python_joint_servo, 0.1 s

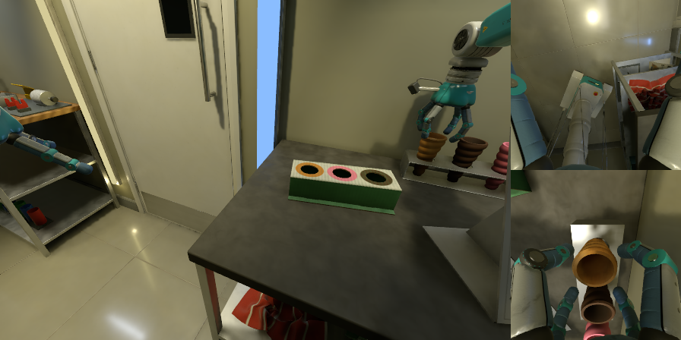R joints 55 76 -91 31 -56 69 -119, 385 -748 138, 0 0 -100, -18 -98 0, 70, tips 0 -42 123, 41 0 123, 0 41 123, -41 0 123. L joints 84 27 -88 58 -84 75 27, 566 130 166, 0 0 -100, 94 -34 0, 126, tips 0 105 99, 104 0 100, 0 -104 100, -104 0 101. Torso joints 543. Base. Head -30 32. Camera 154 -46 360, 73 -43 -52, -51 -86 0
right.servo_j([0.953, 1.327, -1.580, 0.538, -0.970, 1.209, -2.085])
right.gripper.move(0.070)
right.move_thumb(0.000, -0.042, 0.123)
right.move_index(0.041, 0.000, 0.123)
right.move_middle(0.000, 0.041, 0.123)
right.move_ring(-0.041, 0.000, 0.123)
left.servo_j([1.464, 0.477, -1.538, 1.020, -1.468, 1.302, 0.465])
left.gripper.move(0.126)
left.move_thumb(0.000, 0.105, 0.099)
left.move_index(0.104, 0.000, 0.100)
left.move_middle(0.000, -0.104, 0.100)
left.move_ring(-0.104, 0.000, 0.101)
torso.move(0.543)
base.move(0.000, 0.000, 0.000)
head.move(-0.532, 0.551)

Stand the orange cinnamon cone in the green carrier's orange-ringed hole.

right.servo_j([0.919, 1.273, -1.567, 0.462, -0.954, 1.199, -2.117])
right.move_thumb(0.000, -0.042, 0.124)
right.move_middle(0.000, 0.042, 0.124)
right.move_ring(-0.042, 0.000, 0.124)
left.servo_j([1.464, 0.476, -1.538, 1.019, -1.468, 1.302, 0.465])
left.move_index(0.106, 0.000, 0.099)
left.move_middle(0.000, -0.106, 0.099)
left.move_ring(-0.104, 0.000, 0.100)
base.move(0.000, 0.000, -0.001)
head.move(-0.530, 0.550)
